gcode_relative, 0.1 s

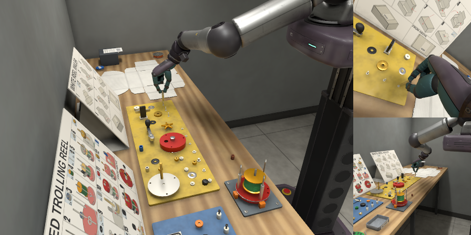R 546 -313 84, 0 0 -100, 100 0 0, 0, tips 15 37 124, 16 57 126, 6 44 67, -9 41 60, -21 40 54. Base. Camera 629 773 614, -11 -84 -53, -99 15 -3

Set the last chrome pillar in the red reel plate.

G91 G1 X-3.5 Y8.7 Z11.1 A0.0 B0.1 C-1.0 S0.0
